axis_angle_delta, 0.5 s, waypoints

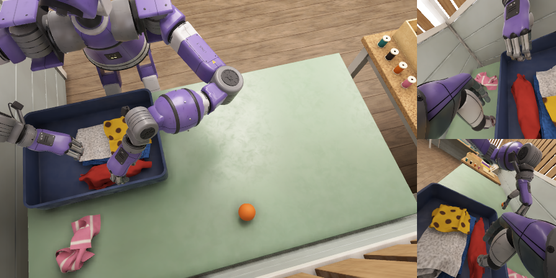R 374 -182 178, 0 0 -100, 34 94 1, 31, tips 15 24 124, 21 70 125, 4 70 125, -13 70 121. L 485 -13 188, 0 0 -100, -51 86 0, 31, tips 15 -24 124, 21 -69 125, 4 -70 125, -13 -70 122. Base. Camera 779 174 1040, -36 10 -93, 25 97 1

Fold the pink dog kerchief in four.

right position: 0.1 0.0 0.0; thumb: 0.0 0.0 0.0; index: 0.0 0.1 0.0; middle: 0.0 0.0 0.0; ring: 0.0 0.0 0.0
left position: 6.6 -5.0 0.0; rotation: 0.00 0.02 1.00 18.7; gripper: 2.8; thumb: 0.0 -0.1 0.0; index: 0.0 0.2 -0.1; middle: 0.0 0.1 0.0; ring: 0.0 0.1 0.0
base: 0.0 0.0 0.0
